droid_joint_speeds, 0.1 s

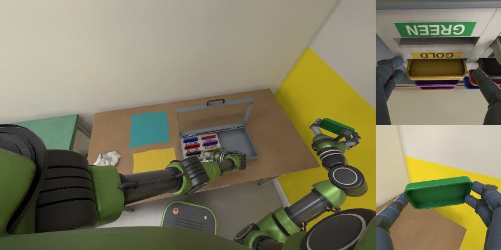R joints 45 -8 133 56 -68 48, 506 -489 1312, 81 -55 -18, -54 -83 11, 91, tips 0 -55 146, 12 57 146, -12 50 147. L joints -52 35 24 -43 -96 2, 503 -72 905, 56 23 -80, -29 95 7, 109, tips 0 64 145, 12 -61 147, -12 -63 146. Torso joints 833. Base. Camera 101 11 1825, 52 10 -85, 19 -98 0

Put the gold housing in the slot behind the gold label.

[0.00, 0.00, 0.00, 0.00, 0.00, 0.00, 0.40, 0.000, 0.000, 0.000, 0.000, 0.000, 0.000, 0.000, 0.000, 0.000, 0.02, 0.00, -0.01, -0.01, 0.02, -0.01, 0.13, 0.000, 0.000, 0.000, 0.000, 0.000, 0.000, 0.000, 0.000, 0.000, 0.000, 0.000, 0.000, 0.00]
